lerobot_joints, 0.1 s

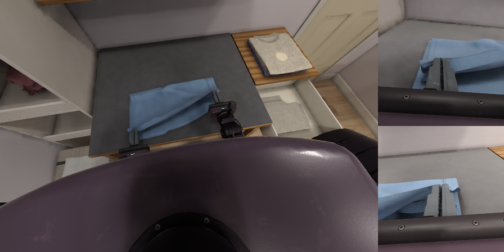R joints -35 21 -16 121 24 -3 10, 461 -215 252, 99 -1 -14, -1 -100 0, 3. L joints -23 46 -62 117 70 5 21, 354 183 221, 100 -2 -9, -2 -100 0, 2. Torso joints 732. Base. Camera 109 -12 776, 38 -8 -92, -20 -98 0
{"right_j1.pos": -35.1, "right_j2.pos": 20.7, "right_j3.pos": -16.2, "right_j4.pos": 121.3, "right_j5.pos": 24.3, "right_j6.pos": -3.2, "right_j7.pos": 9.6, "right_grip.pos": 2, "left_j1.pos": -22.7, "left_j2.pos": 45.8, "left_j3.pos": -62.1, "left_j4.pos": 117.0, "left_j5.pos": 70.2, "left_j6.pos": 4.7, "left_j7.pos": 21.0, "left_grip.pos": 2, "t1.pos": 731.7, "forward.pos": 0.0, "left.pos": 0.0, "turn_left.pos": 0.0}

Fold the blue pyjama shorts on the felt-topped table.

{"right_j1.pos": -35.0, "right_j2.pos": 20.8, "right_j3.pos": -16.1, "right_j4.pos": 121.4, "right_j5.pos": 24.3, "right_j6.pos": -3.4, "right_j7.pos": 9.7, "right_grip.pos": 0, "left_j1.pos": -22.7, "left_j2.pos": 46.0, "left_j3.pos": -62.1, "left_j4.pos": 117.0, "left_j5.pos": 70.3, "left_j6.pos": 4.6, "left_j7.pos": 21.0, "left_grip.pos": 0, "t1.pos": 731.8, "forward.pos": 0.0, "left.pos": 0.0, "turn_left.pos": 0.0}
